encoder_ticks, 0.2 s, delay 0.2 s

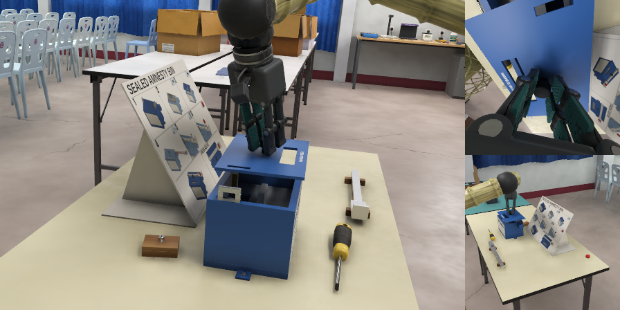R joints 108 11 73 89 -67 -97 14, 690 93 191, -18 -29 -94, 86 -50 -1, 24. Torso joints 564. Camera 601 936 425, 16 -94 -30, -98 -19 7
3275,2169,2882,3061,1290,946,2204,24,564

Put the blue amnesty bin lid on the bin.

3275,2158,2881,3051,1295,948,2209,0,564
